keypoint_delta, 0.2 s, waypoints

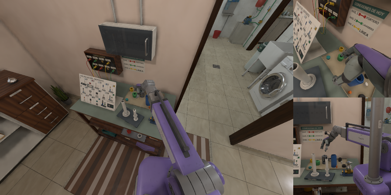R -90 639 602, -36 93 -8, -19 1 98, 73, tips 15 4 122, 24 91 122, 7 92 123, -9 31 79, -18 32 70. Base. Head 4 49. Camera 863, 0 76 66, 100 0 0

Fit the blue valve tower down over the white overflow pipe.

R542515514476497509505496521t500500500i500500500m500500500r500500498l500500500 B500501500
